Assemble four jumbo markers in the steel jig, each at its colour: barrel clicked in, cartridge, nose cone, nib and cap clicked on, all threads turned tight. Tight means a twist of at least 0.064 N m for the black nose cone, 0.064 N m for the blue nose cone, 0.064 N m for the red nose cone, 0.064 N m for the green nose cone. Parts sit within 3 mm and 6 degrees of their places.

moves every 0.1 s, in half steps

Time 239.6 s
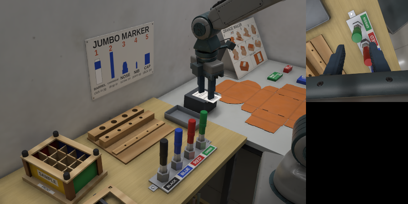C529 R544609454509599505548500412040e592510395

hold
hold
hold
hold
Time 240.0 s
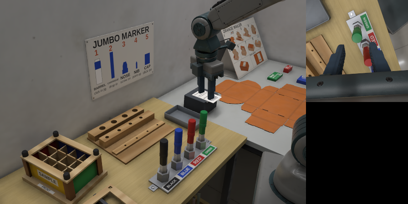C529 R544609454510599505548499412040e592510395

hold
hold
hold
hold
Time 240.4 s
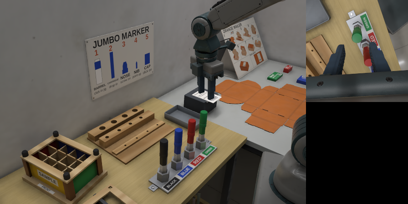C529 R544609454510599505548499412040e592510395

done
